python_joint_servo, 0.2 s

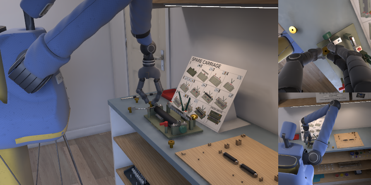R joints 131 18 -124 126 -53 21 -144, 581 -15 95, 0 1 -100, 92 -38 0, 12, tips 0 -18 176, 15 17 177, -15 17 177. Torso joints 588. Base. Camera 323 -1454 597, 13 94 -30, 99 -15 -5
arm.servo_j([2.290, 0.318, -2.158, 2.196, -0.918, 0.365, -2.520])
arm.gripper.move(0.012)
arm.move_thumb(0.000, -0.018, 0.176)
arm.move_index(0.015, 0.017, 0.177)
arm.move_middle(-0.015, 0.017, 0.177)
torso.move(0.588)
base.move(0.000, 0.000, 0.000)

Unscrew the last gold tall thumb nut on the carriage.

arm.servo_j([2.306, 0.311, -2.180, 2.197, -0.891, 0.371, -2.868])
arm.gripper.move(0.015)
arm.move_thumb(0.000, -0.020, 0.176)
arm.move_index(0.015, 0.019, 0.177)
arm.move_middle(-0.015, 0.019, 0.177)
torso.move(0.587)
